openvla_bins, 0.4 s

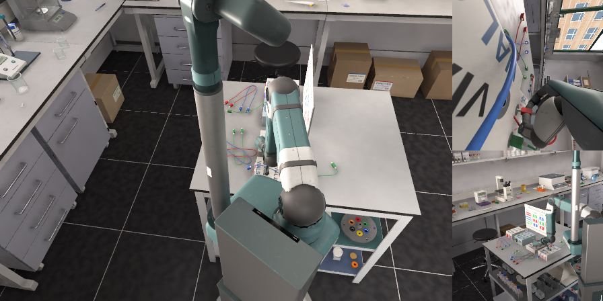R 199 -29 1481, 50 -3 86, -72 -57 40, 0, tips 17 35 106, 18 57 109, 7 45 63. Base. Camera 1173, -5 -65 -76

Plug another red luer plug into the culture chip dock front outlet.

127 130 128 130 127 127 0 128 129 128 129 127 127 128 128 128 128 128 128
